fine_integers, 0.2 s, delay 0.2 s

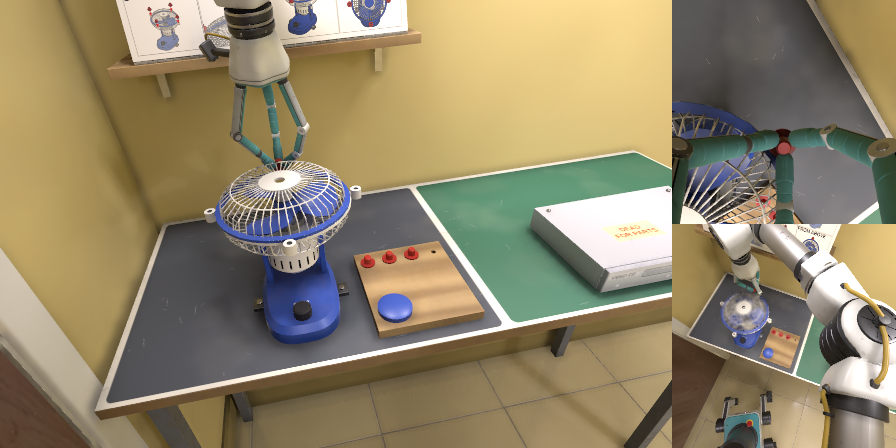R 716 -187 189, 17 -10 -98, -2 -100 9, 10, tips 0 -11 199, 10 6 199, -10 6 198. Base. Camera 182 62 454, 69 -45 -57, -59 -80 -8
71632,-18688,18941,30354,-177,2592,1029,0,-1127,19868,999,562,19931,-1003,642,19836,0,0,0

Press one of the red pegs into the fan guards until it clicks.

71557,-18724,19632,30322,-121,2686,1515,0,-1277,19867,1168,652,19931,-1251,877,19825,-23,-2,1
